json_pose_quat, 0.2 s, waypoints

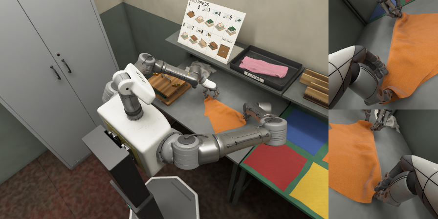R 718 -153 817, -1 0 -100, 52 85 0, 0, tips 17 41 135, 27 52 135, 6 51 134, -11 46 60. L 714 138 822, -1 0 -100, -56 83 1, 36, tips 14 -25 134, 26 -77 136, 7 -77 135, -11 -43 72. Base. Camera -182 -551 2050, 37 53 -76, 71 -69 -14
{"right": {"position": [0.718, -0.153, 0.817], "rotation": [0.002, -0.272, -0.962, 0.001], "gripper": 0.000, "thumb": [0.017, 0.041, 0.135], "index": [0.027, 0.052, 0.135], "middle": [0.006, 0.051, 0.134], "ring": [-0.011, 0.046, 0.060]}, "left": {"position": [0.714, 0.138, 0.822], "rotation": [0.002, 0.295, -0.955, -0.002], "gripper": 0.036, "thumb": [0.014, -0.025, 0.134], "index": [0.026, -0.077, 0.136], "middle": [0.007, -0.077, 0.135], "ring": [-0.011, -0.043, 0.072]}, "base": [0.000, 0.000, 0.000]}

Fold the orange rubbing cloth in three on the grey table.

{"right": {"position": [0.718, -0.153, 0.818], "rotation": [0.000, -0.268, -0.963, 0.002], "thumb": [0.020, 0.063, 0.126], "index": [0.022, 0.042, 0.131], "middle": [0.006, 0.044, 0.130], "ring": [-0.011, 0.045, 0.061]}, "left": {"position": [0.706, 0.137, 0.851], "rotation": [0.003, 0.294, -0.956, -0.001], "gripper": 0.037, "thumb": [0.014, -0.024, 0.134], "index": [0.026, -0.077, 0.135], "middle": [0.006, -0.077, 0.135], "ring": [-0.011, -0.043, 0.071]}, "base": [0.000, 0.001, 0.000]}
